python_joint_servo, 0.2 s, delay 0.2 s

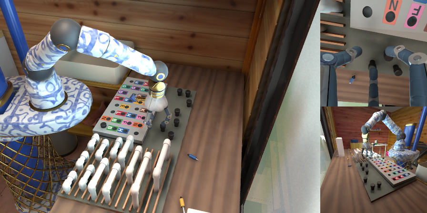R joints 45 45 47 99 -38 56 -38, 520 -99 106, -4 1 -100, 58 82 -2, 49, tips 0 -32 147, 28 16 146, -28 16 147. Torso joints 548. Base. Camera 540 -947 920, 0 76 -65, 100 0 1
arm.servo_j([0.787, 0.793, 0.812, 1.729, -0.672, 0.975, -0.658])
arm.gripper.move(0.049)
arm.move_thumb(0.000, -0.032, 0.147)
arm.move_index(0.028, 0.016, 0.146)
arm.move_middle(-0.028, 0.016, 0.147)
torso.move(0.548)
base.move(0.000, 0.000, 0.000)

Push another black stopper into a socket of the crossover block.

arm.servo_j([0.667, 0.946, 0.748, 1.475, -0.714, 1.012, -0.693])
arm.move_thumb(0.000, -0.033, 0.146)
arm.move_index(0.028, 0.017, 0.146)
